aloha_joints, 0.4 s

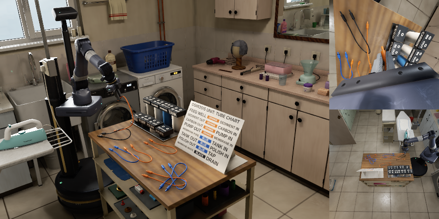R joints 45 38 66 19 81 -37, 469 -303 271, 18 28 -94, 18 93 31, 13. Torso joints 531. Base. Camera 1108 -2129 935, -17 91 -37, 99 16 -6
[0.782, 0.664, 1.154, 0.338, 1.407, -0.645, 0.12, 0.531, 0.000, 0.000, 0.000]

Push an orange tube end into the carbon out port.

[0.874, 0.582, 1.087, 0.504, 1.428, -0.956, 0.00, 0.531, 0.000, 0.000, 0.000]
